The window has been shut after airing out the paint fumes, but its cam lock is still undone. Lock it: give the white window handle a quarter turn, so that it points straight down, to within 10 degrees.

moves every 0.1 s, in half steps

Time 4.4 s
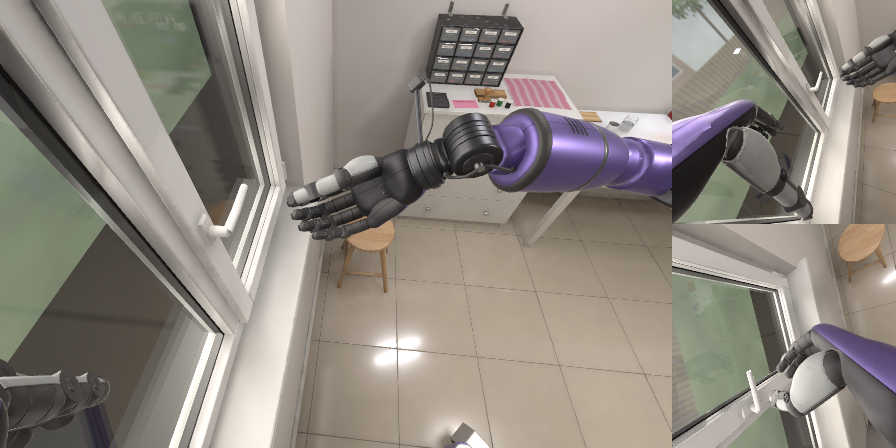C552 R479624359405504468488587547046t527545718i537618719m507618719r478619713l452623691e675605354 L456584244500600499563500422168t526518716i537318718m507317719r478316713l451319680e454571112

R455510498474524517500
R460508499475524515500
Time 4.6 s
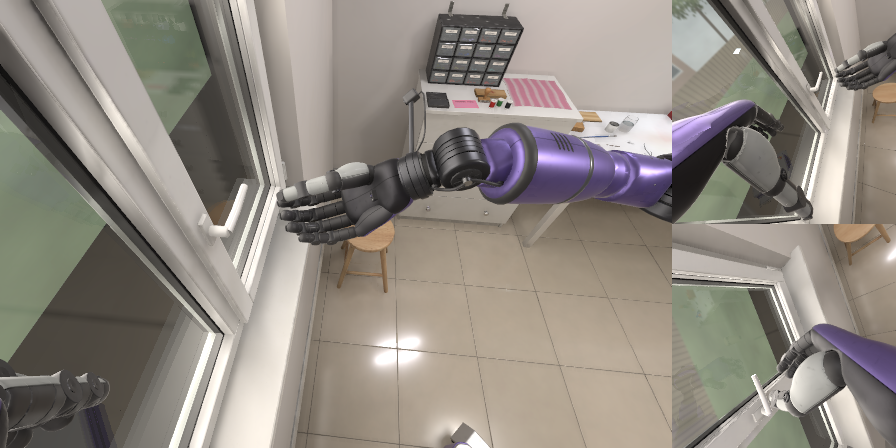C552 R475624359403497474486590541046t527545718i537618719m507618719r478619713l452623691e671611351 L456584244500600499563500422168t526518716i537318718m507317719r478316713l451319680e454571112

R466506492475524515500
R472504491474524517500
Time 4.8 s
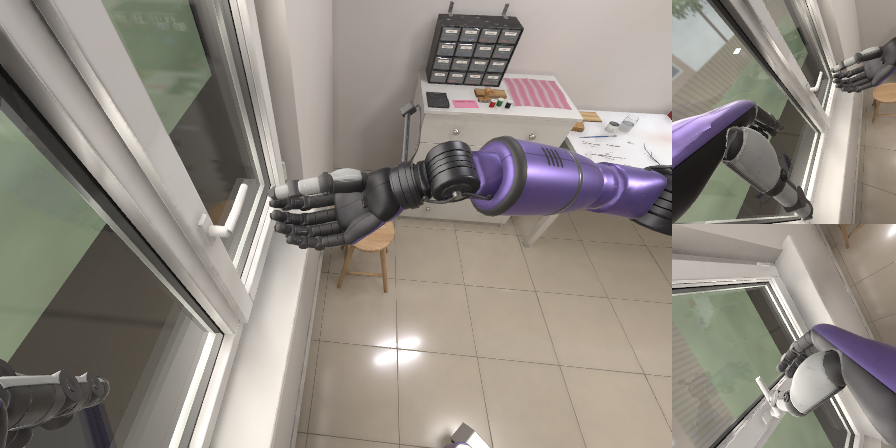C552 R471625360402489483484593533046t527545718i537618719m507618719r478619713l452623691e668615348 L455584244500600499563500422168t526518716i537318718m507317719r478316713l451319680e454571112

R475504489474524517500
R478502491476520516500
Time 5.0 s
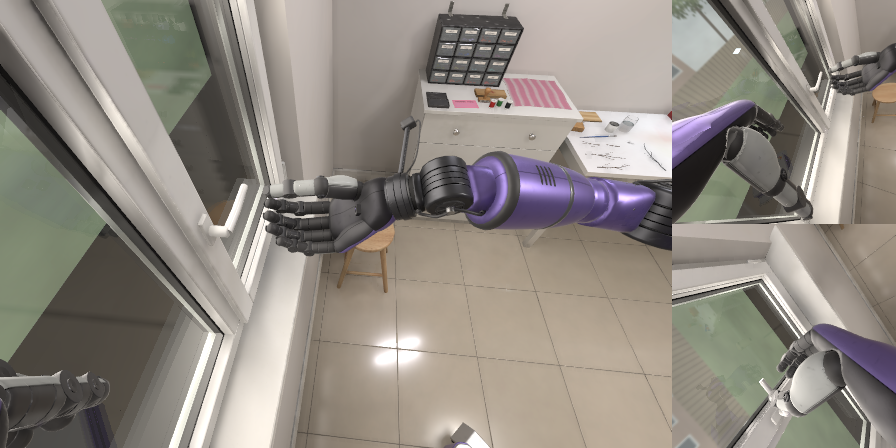C552 R468625360402482493481595525046t527545718i537618719m507618719r478619713l452623691e665622345 L456584244500600499563500422168t526518716i537318718m507317719r478316713l451319680e454571112

R482502491479516513500
R489500491486512509500
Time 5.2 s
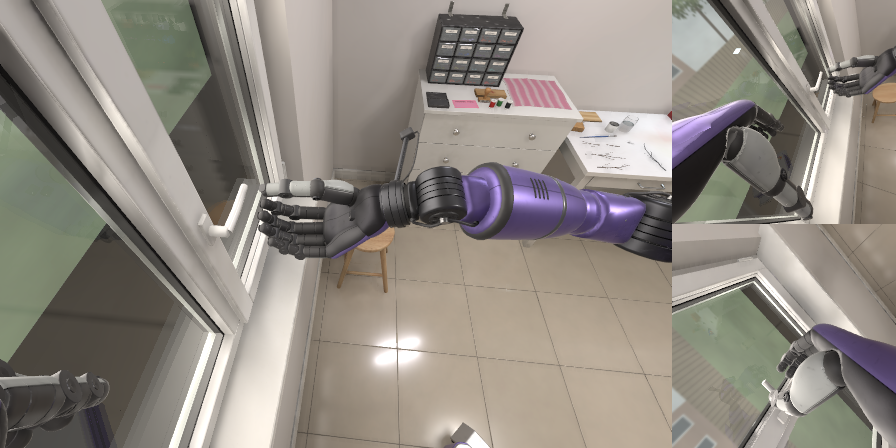C552 R465626361403476502477596518046t527545718i537618719m507618719r478619713l452623691e663627341 L455584244500600499563500422168t526518716i537318718m507317719r478316713l451319680e454571112

R495498491491508505500
R499496492495504504500
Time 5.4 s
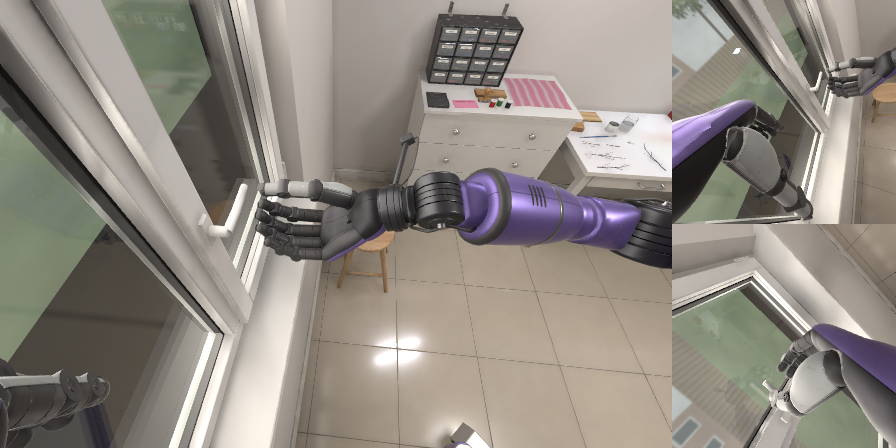C552 R465625361403475505476596516046t527545718i537618719m507618719r478619713l452623691e662629339 L455584244500600499563499422168t526518716i537318718m507317719r478316713l451319680e454571112

hold
hold
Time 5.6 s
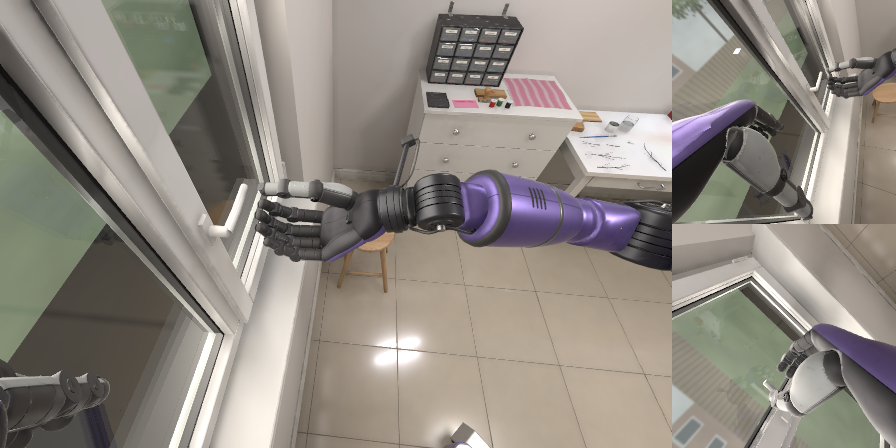C552 R465625361404474506475596515046t527545718i537618719m507618719r478619713l452623691e661630339 L456584244500600499563500422168t526518716i537318718m507317719r478316713l451319680e454571112

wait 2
R502496493
R503496491
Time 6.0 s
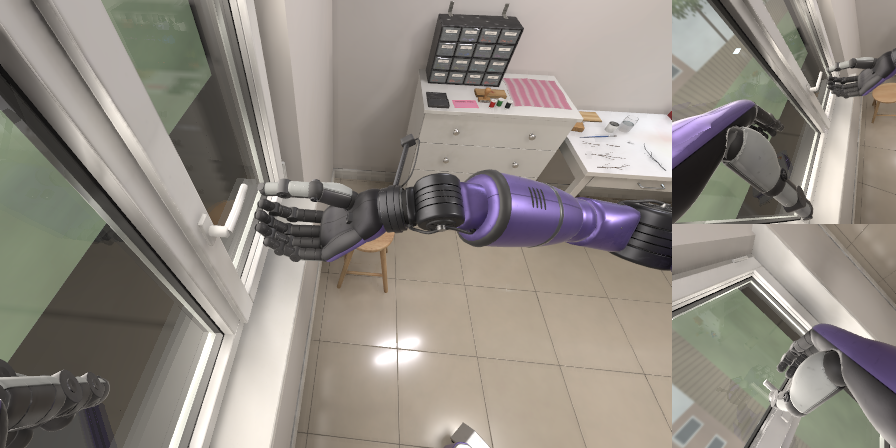C552 R465625360404474505475596516046t527545718i537618719m507618719r478619713l452623691e661630339 L456584244500600499563500422168t526518716i537318718m507317719r478316713l451319680e454571112

hold
hold
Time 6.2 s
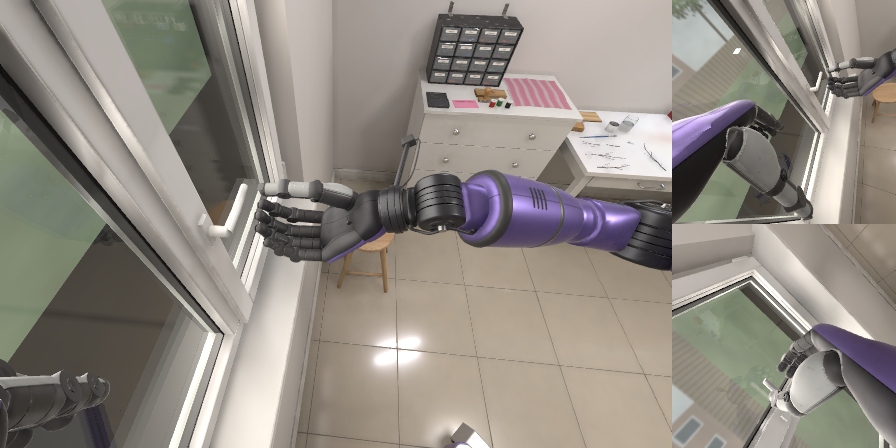C552 R465625360404474506475596516046t527545718i537618719m507618719r478619713l452623691e661630339 L456584244500600499563500422168t526518716i537318718m507317719r478316713l451319680e454571112

hold
R491496497t500505500i500496500m500495500r500495500l500495500
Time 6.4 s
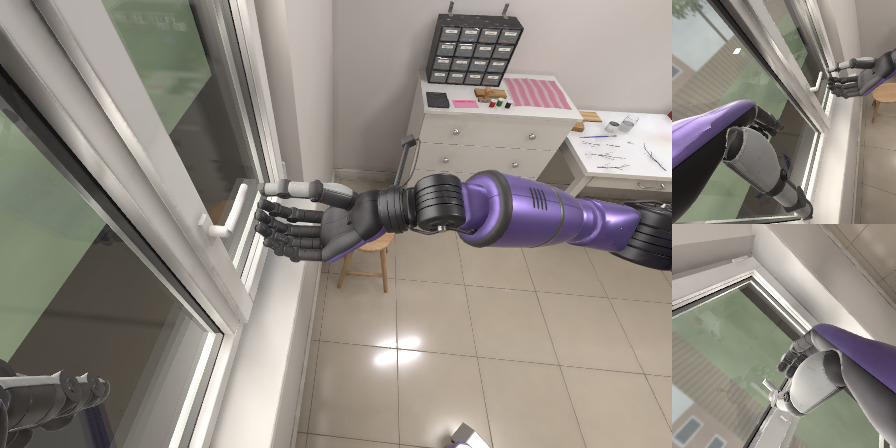C552 R465625360404474506475596516046t527545718i537618719m507618719r478619713l452623691e661630339 L456584244500600499563500422168t526518716i537318718m507317719r478316713l451319680e454571112

R478494499
R468490498t500504500i500495500m500494500r500495500l500495500
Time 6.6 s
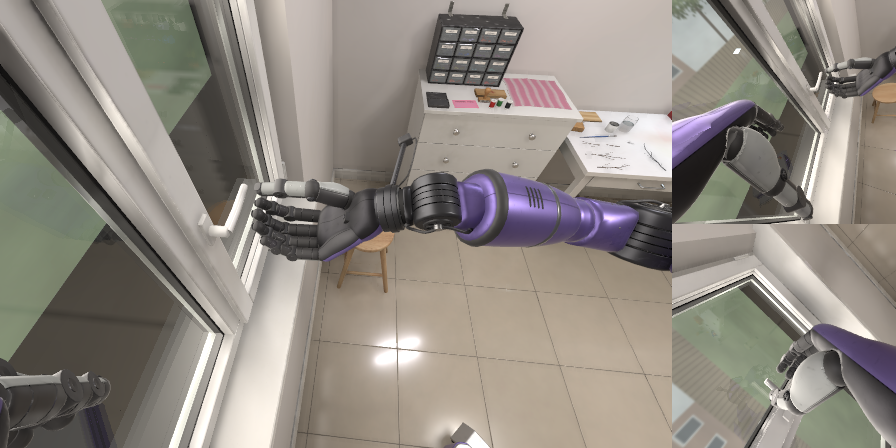C552 R462624361404474505475596516039t527549718i537615719m507614719r478615713l452619691e659629338 L456584244500600499563500422168t526518716i537318718m507317719r478316713l451319680e454571112

R461488496t499507500i500496500m500495500r500495500l500494500
R460488499501502497500t499504500i500495500m500495500r500495500l500494500
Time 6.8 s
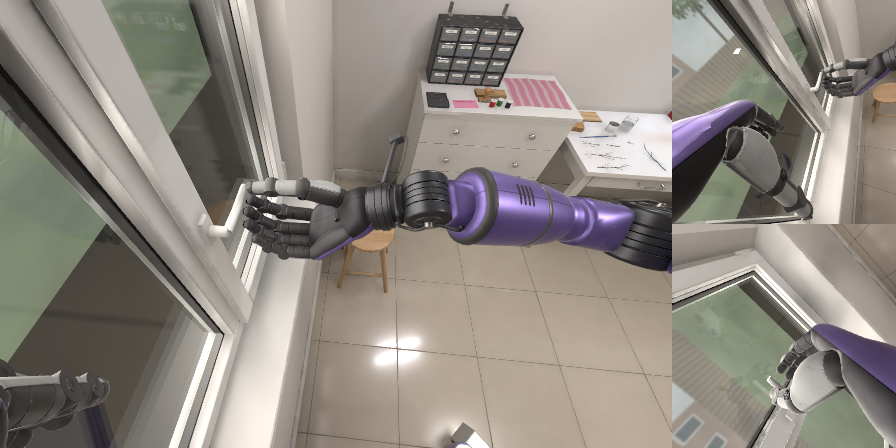C552 R457623361404473505475595516034t527552718i537612719m507611719r478612713l452616691e655627337 L455584244500600499563500422168t526518716i537318718m507317719r478316713l451319680e454571112

R463488498t500504500i500495500m500495500r500495500l500494500
R475490496t500504500i500495500r500496500
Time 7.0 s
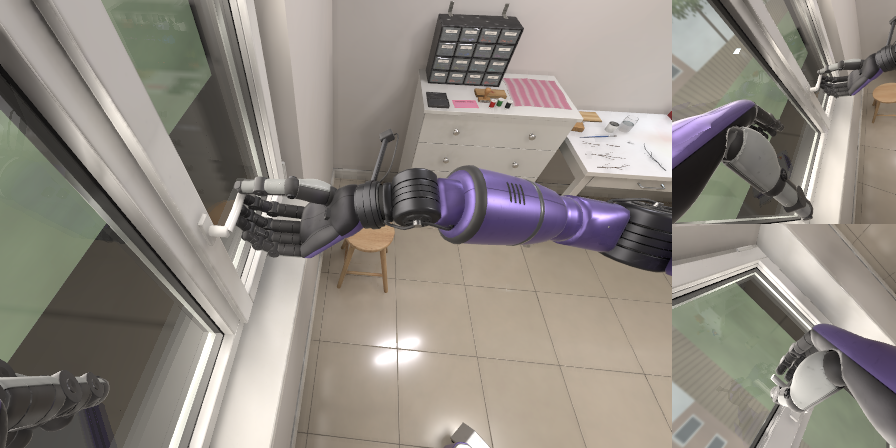C552 R453622361404474505475595516028t526555718i537609719m507608720r478609713l452612691e650625335 L455584244500600499563500422168t526518716i537318718m507317719r478316713l451319680e454571112

R484492495t500503500i500499500m500499500r500498500
R492494496t501509498i500496499m500497499
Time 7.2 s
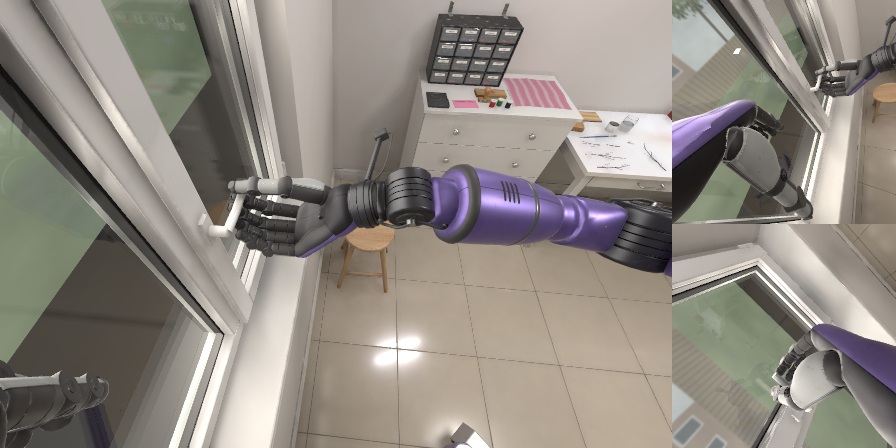C552 R451622361404474505475596516023t526557718i537607719m507606719r478607713l452610691e648623334 L455584244500600499563500422168t526518716i537318718m507317719r478316713l451319680e454571112

R498498494t500501500i500499500m500499500
R501510496t500505498i500497499m500498499
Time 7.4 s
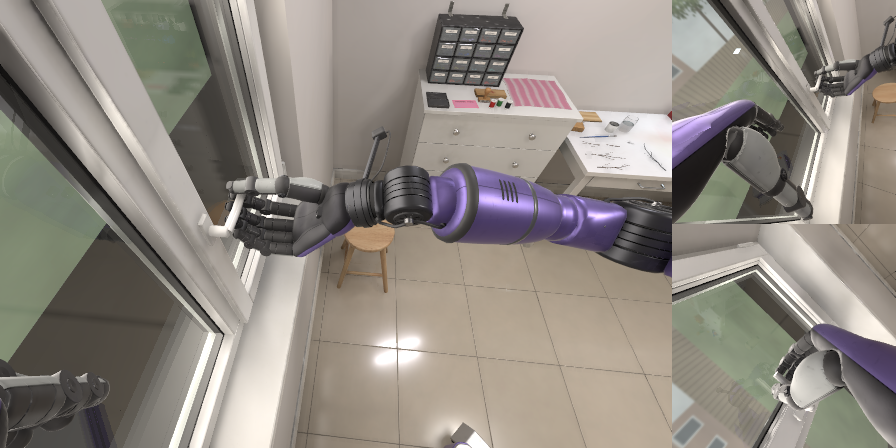C552 R450621361403474506476596516017t527561717i537605719m507605719r478607713l452610691e647623333 L455584244500600499563500422168t526518716i537318718m507317719r478316713l451319680e454571112

R501518496t499497501i500501500m500501500
R502524493496500501500
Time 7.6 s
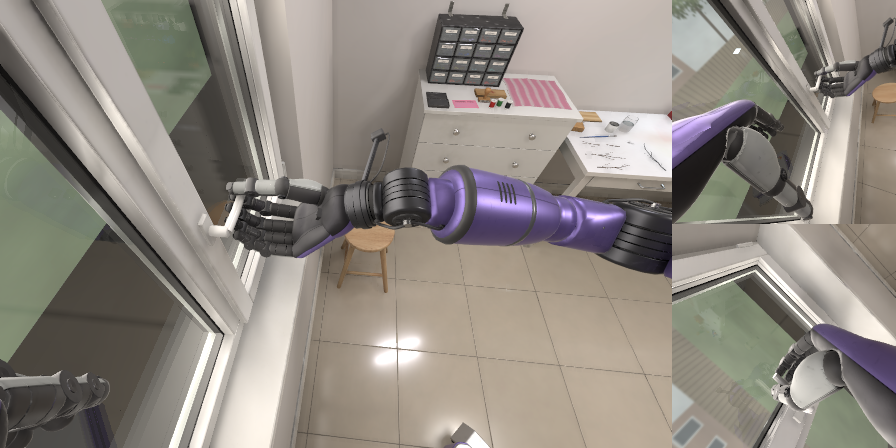C552 R450623361404474506476596516020t527558717i536604718m507604719r478607713l452610691e647623333 L456584244500600499563500422168t526518716i537318718m507317719r478316713l451319680e454571112

R502532493490500501500i500501501
R501538489481500500500
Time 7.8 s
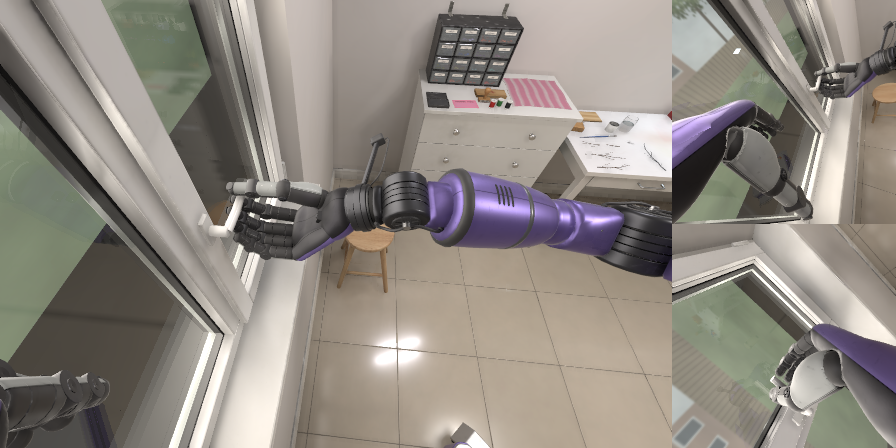C552 R450625361404473507474596513029t527550719i537606719m507605719r478607713l452610691e647625332 L456584244500600499563500422168t526518716i537318718m507317719r478316713l451319680e454571112

R501544483475500500500t499510498
R499548479468500500500t499516497
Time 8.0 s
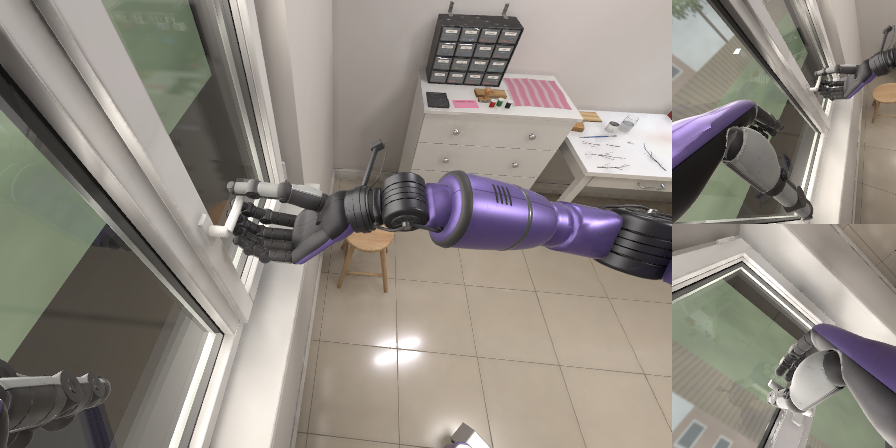C552 R449627360404473509474596504038t528541721i537605719m507605719r478607713l452610691e647626331 L456584244500600500563500422168t526518716i537318718m507317719r478316713l451319680e454571112

R499550477465500501500t498524495
R499552473463498502500t498532494
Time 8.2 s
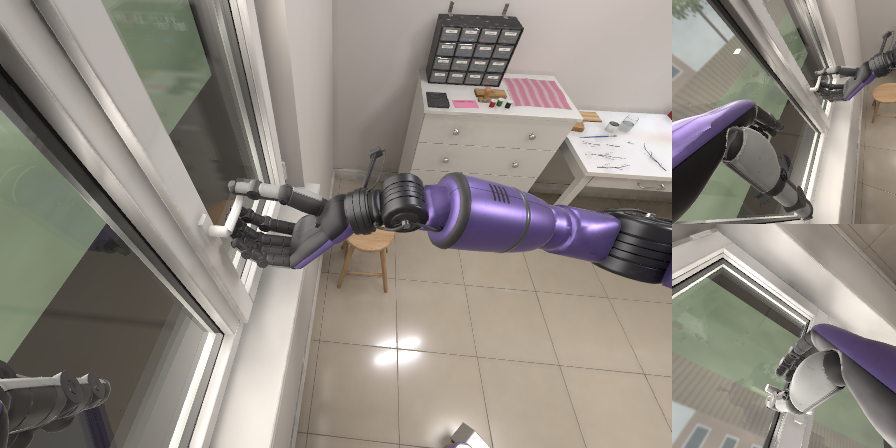C552 R449629360404473512472596494044t527535721i537605719m507605719r478607713l452610691e646628330 L456584244500600500563500422168t526518716i537318718m507317719r478316713l451319680e454571112

R501558470462498500500t498539492
R501562466464498499500t499545491
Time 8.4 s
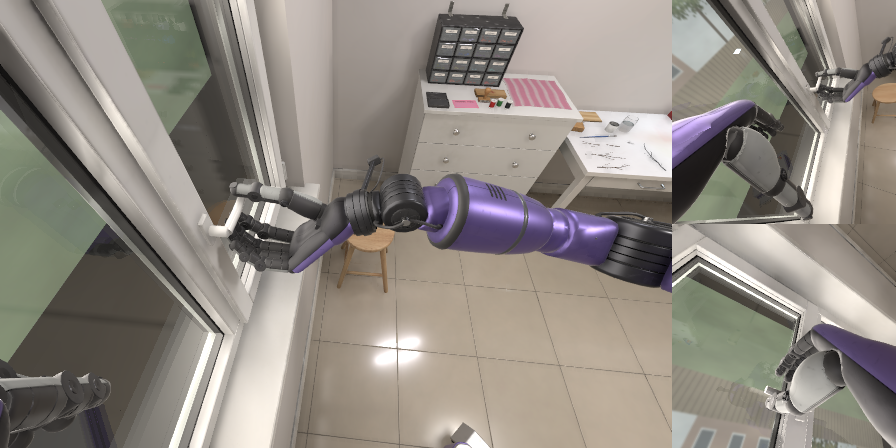C552 R449631358405474516471593477046t526533721i536605719m507605719r478607713l452610691e646630329 L456584244500600500563500422168t526518716i537318718m507317719r478316713l451319680e454571112

R500558462465500501500t499550489
R499552458465500503500t500553487
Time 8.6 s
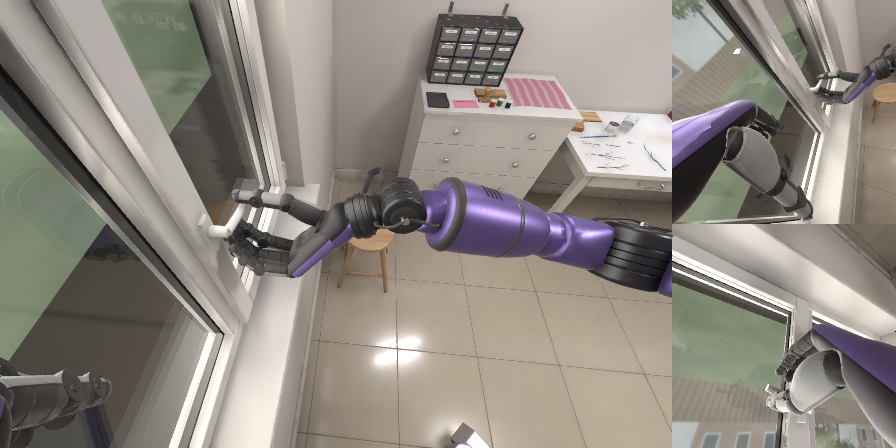C552 R449634357405476519470590467043t526536721i537605719m507605719r478607713l452610691e646632327 L456584244500600499563500422168t526518716i537318718m507317719r478316713l451319680e454571112

R499550452465498501500t500553485
R497544448465498501500t500550484
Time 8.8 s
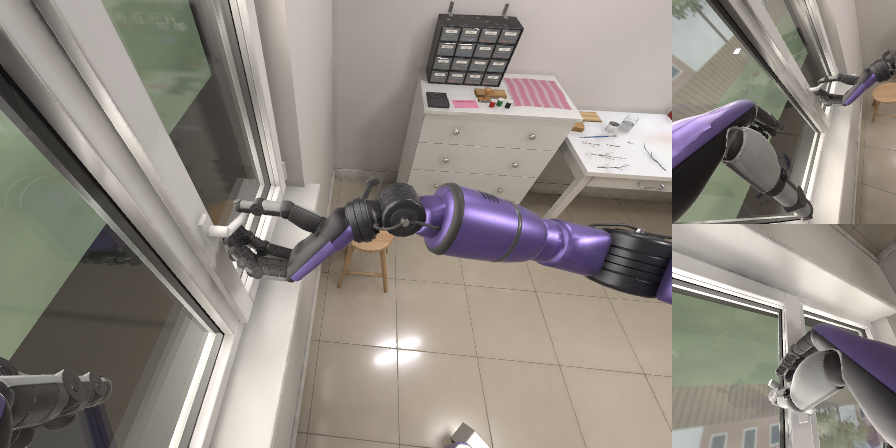C552 R449638355405478523469582452030t527549719i536605719m507605719r478607713l452610691e646635326 L456584244500600499563500422168t526518716i537318718m507317719r478316713l451319680e454571112

R496540444465498501500t500547484
R497536440463498504500
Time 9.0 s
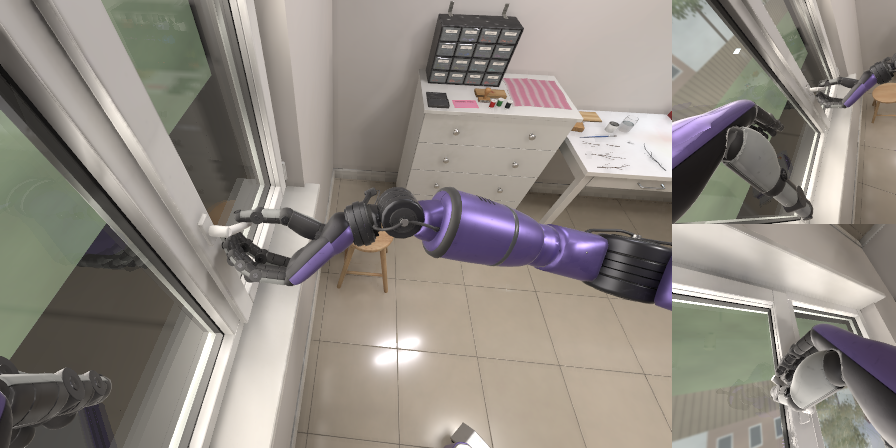C552 R449640353406480526468576443023t526556718i536605719m507605719r478607713l452610691e645638324 L456584245500600499563500422168t526518716i537318718m507317719r478316713l451319680e454571112

R495532436465498503500
R496530432465498503500
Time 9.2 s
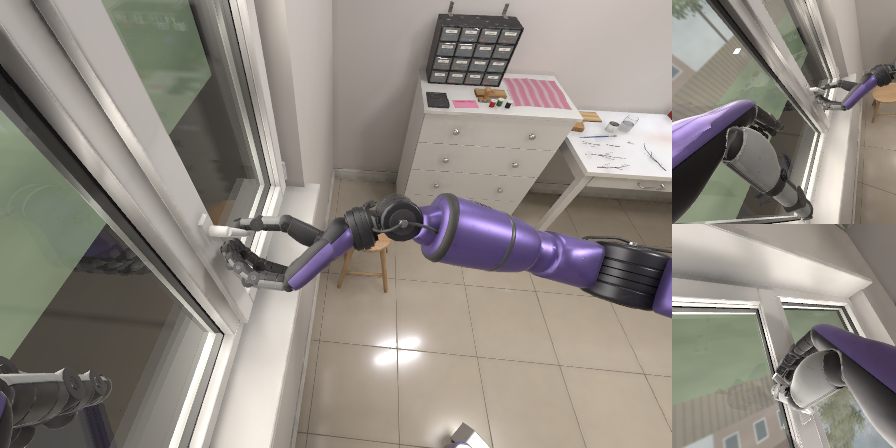C552 R448642349406483529467564431019t526560717i537605719m507605719r478607713l452610691e645641321 L456584245500600499563500422168t526518716i537318718m507317719r478316713l451319680e454571112

R497524429465500503500e475522458
R497518427465500503500e479510469
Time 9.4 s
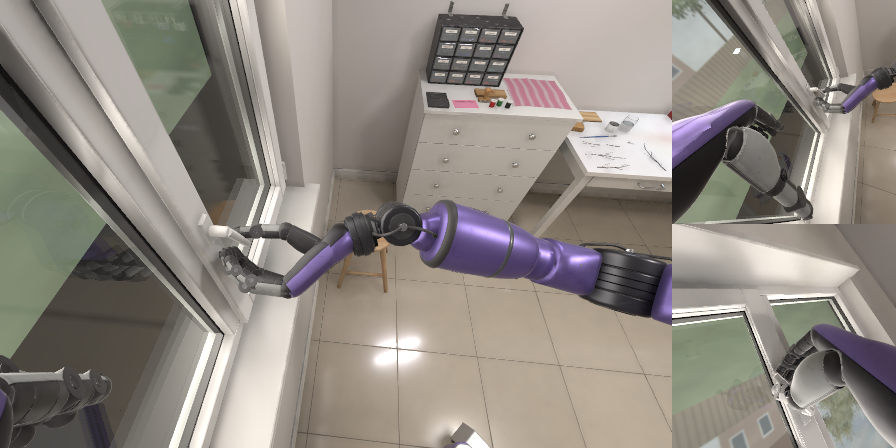C552 R448644346406485531467556424019t526560717i536605719m507605719r478607713l452610691e644643319 L456584245500600499563499422168t526518716i537318718m507317719r478316713l451319680e454570112

R497512427466498505500t501535487e480510473
R498506425466496505500e477512470
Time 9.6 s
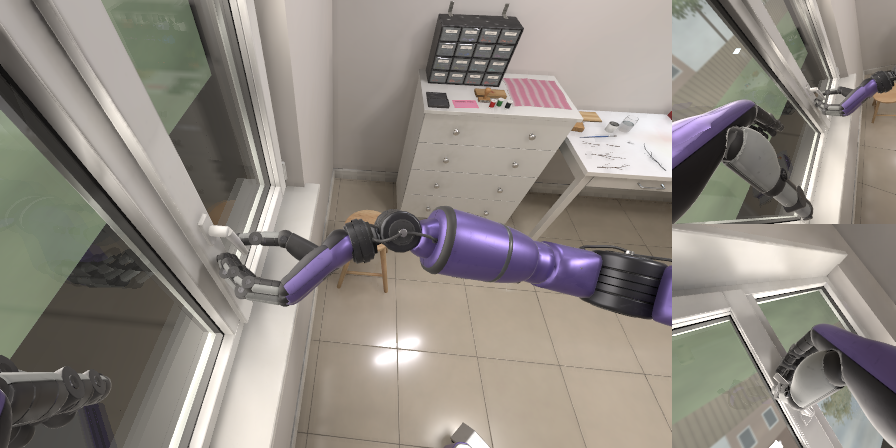C552 R447645341407489534465541416019t526561717i536605719m507605719r478607713l452610691e645644318 L456584245500600499563500422168t526518716i537318718m507317719r478316713l451319680e454570112

R497502423465496503500t501534488e478508473
R499496427469498502500e478508472
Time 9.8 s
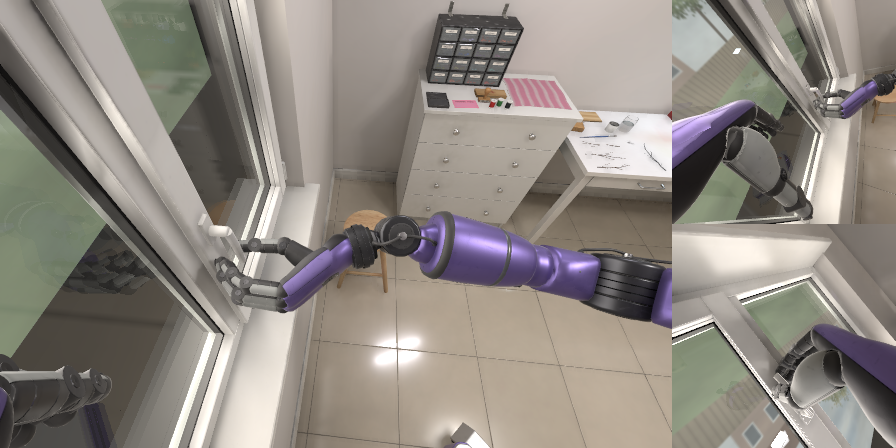C552 R447646339407492534465531412019t526560717i536605719m507605719r478607713l452610691e645645318 L456584245500600499563500422168t526518716i537318718m507317719r478316713l451319680e454570112

R500494430475498502500t502533488e476512466
R499492439484496503500e475506470
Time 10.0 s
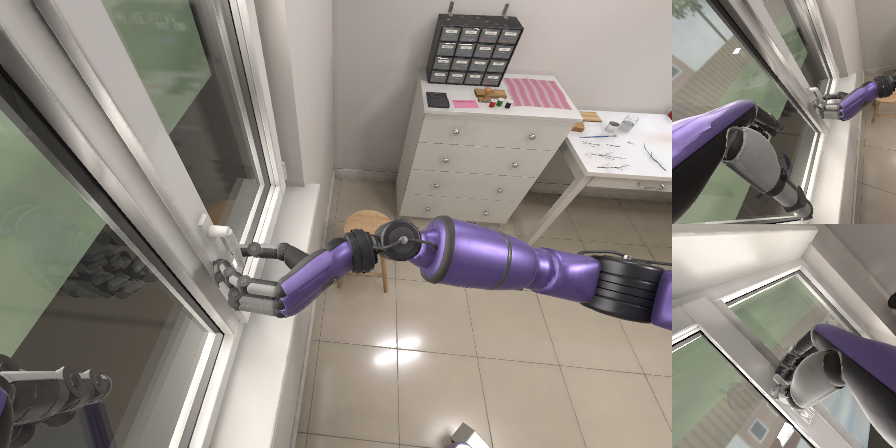C552 R447646335407496536464518409022t526557718i536605719m507605719r478607713l452610691e646646317 L456584245500600499563499422168t526518716i537318718m507317719r478316713l451319680e454570112

R499492441492496503500e475502477
Re476500479
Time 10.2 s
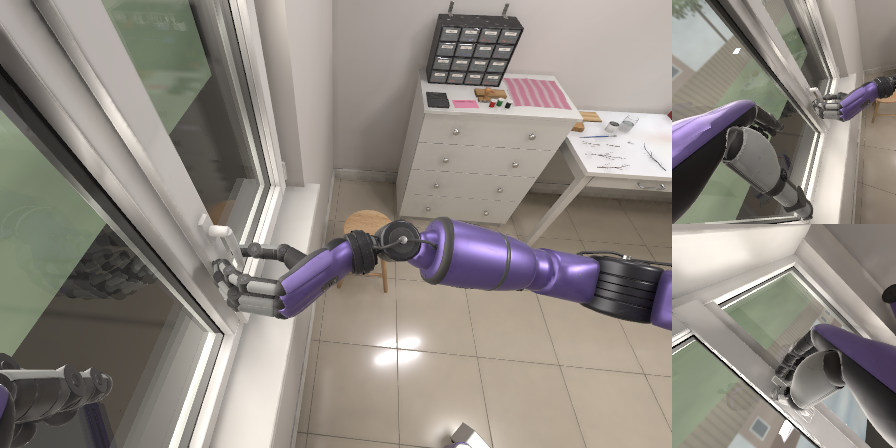C552 R447645334407497536464514408026t526554719i536605719m507606719r478607713l452610691e646646317 L456584245500600499563499422168t526518716i537318718m507317719r478316713l451319680e454570112

R501494447500498500500t502541486
Rt502542485
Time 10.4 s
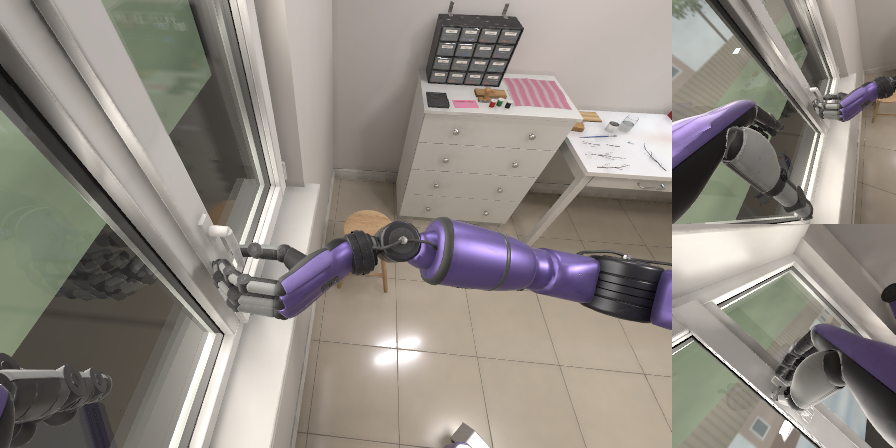C552 R447645334407497536464513408026t526553719i536605719m507606719r478607713l452610691e646646317 L456584245500600499563499422168t526518716i537318718m507317719r478316713l451319680e454570112

hold
R501494451t502539485i500504500m500504500r500504500l500504500
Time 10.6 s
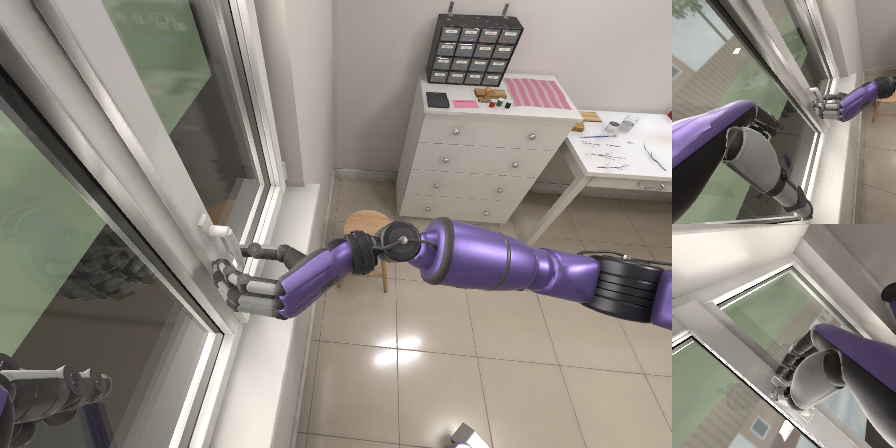C552 R447645334407497536464513408026t526553719i536605719m507606719r478607713l452610691e646646317 L456584245500600499563499422168t526518716i537318718m507317719r478316713l451319680e454570112

R502494461t501530487i500512500m500512500r500512500l500512500
R502494476t501521489i500518500m500516500r500513500l501515500
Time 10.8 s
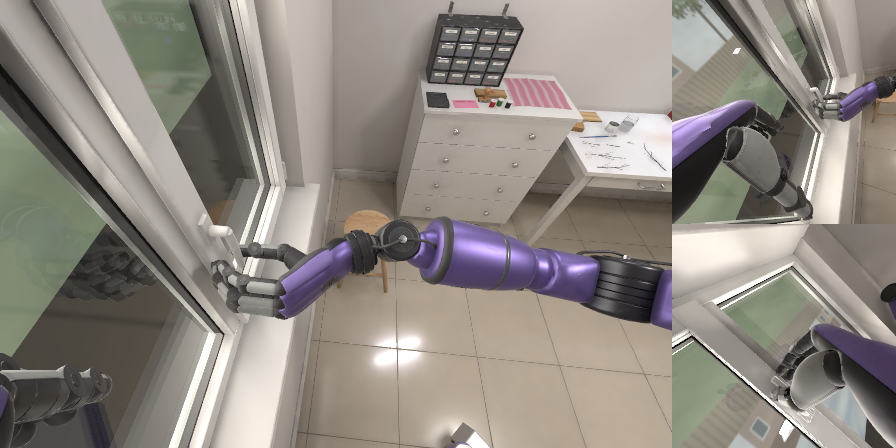C552 R447645334407497535464514408031t526554718i537611719m507611719r478612713l452615691e646646317 L456584245500600499563499422168t526518716i537318718m507317719r478316713l451319680e454570112

R505494490t500517491m500513500r500513500l500513500
R507496502t500513493
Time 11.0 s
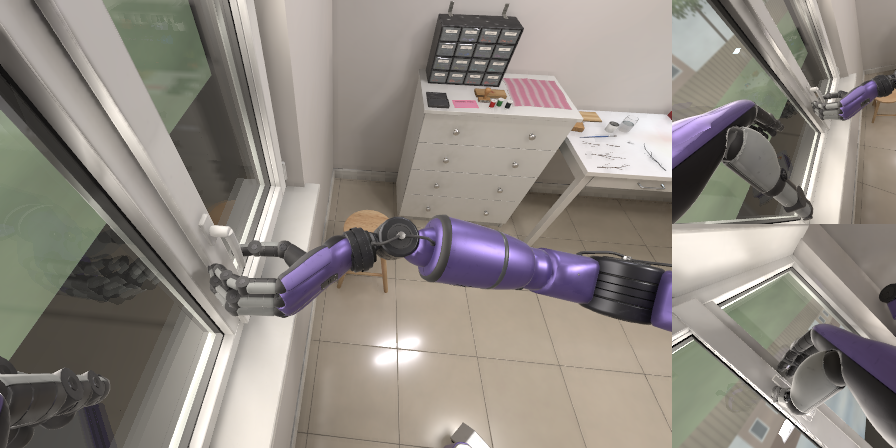C552 R446645335406497534466514407040t526556714i537623719m507622719r478621713l452626691e645646317 L455584244500600499563500422168t526518716i537318718m507317719r478316713l451319680e454570112

R513496508t499509496
R517494507t500504498
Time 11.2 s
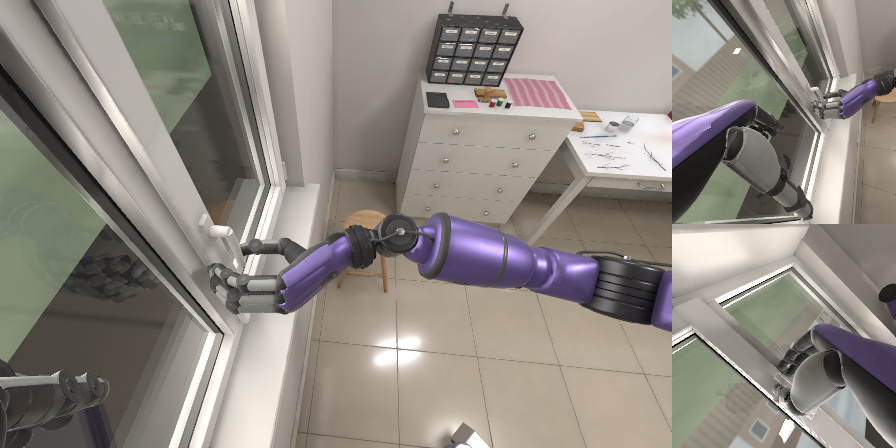C552 R446645336406497534466514407038t526560712i537624719m507624719r478625713l452628691e645646317 L455584244500600499563500422168t526518716i537318718m507317719r478316713l451319680e454570112

R522494503t500497501
R531496498t501495502
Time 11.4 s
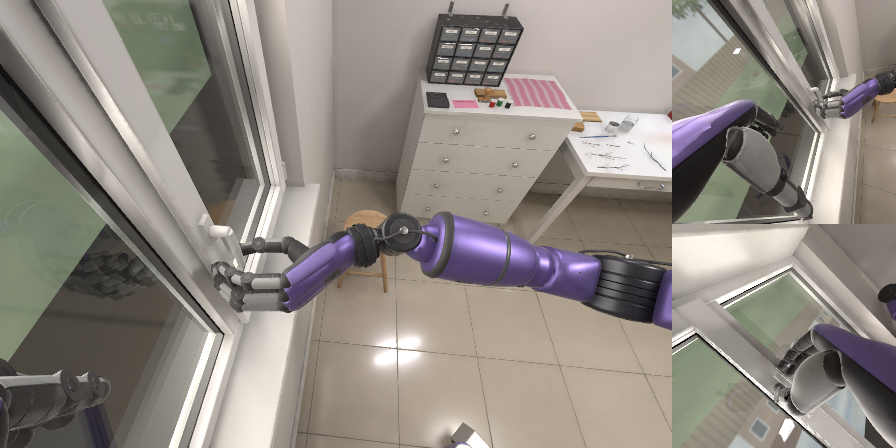C552 R449645337406497534465514407038t526560712i537624719m507624719r478625713l452628691e647646318 L456584244500600499563500422168t526518716i537318718m507317719r478316713l451319680e454570112

R549496496t500489504
R566494495t500484504
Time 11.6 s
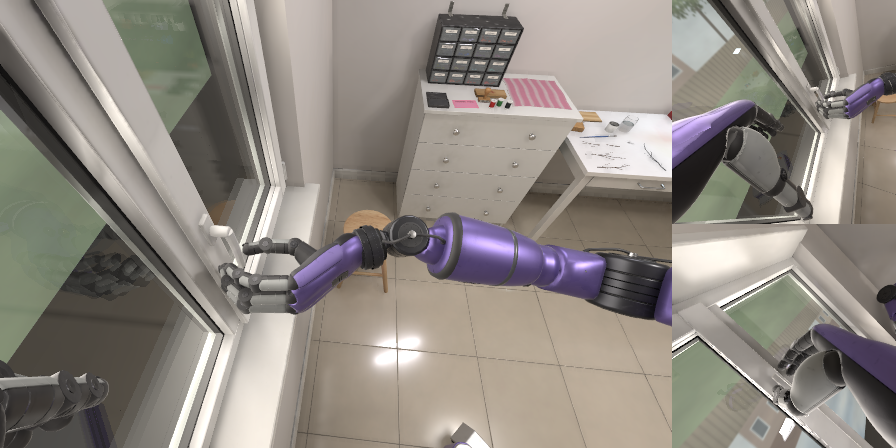C552 R452645337406497535465514407041t526557713i537624719m507624719r478625713l452628691e652648321 L455584244500600500563500422168t526518716i537318718m507317719r478316713l451319680e454570112

R581494496t500485504
R589496494
